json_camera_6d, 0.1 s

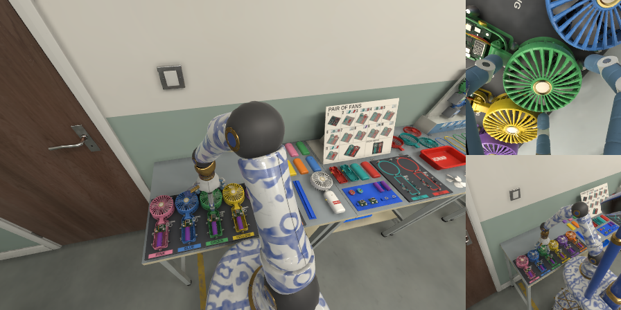R -95 175 774, 1 68 73, -20 -72 67, 106, tips 0 -61 147, 53 31 147, -53 30 146. Base. Camera 731, 0 -69 -73
{"arm": {"position": [-0.095, 0.175, 0.774], "rotation": [-0.980, 0.149, -0.129, -0.197, -0.719, 0.667], "gripper": 0.106, "thumb": [0.000, -0.061, 0.147], "index": [0.053, 0.031, 0.147], "middle": [-0.053, 0.030, 0.146]}, "base": [0.000, 0.000, 0.000]}

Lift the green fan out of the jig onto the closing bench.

{"arm": {"position": [-0.096, 0.176, 0.774], "rotation": [-0.980, 0.149, -0.130, -0.198, -0.720, 0.665], "gripper": 0.103, "thumb": [0.000, -0.058, 0.147], "index": [0.051, 0.030, 0.147], "middle": [-0.050, 0.028, 0.146]}, "base": [0.000, 0.000, 0.000]}
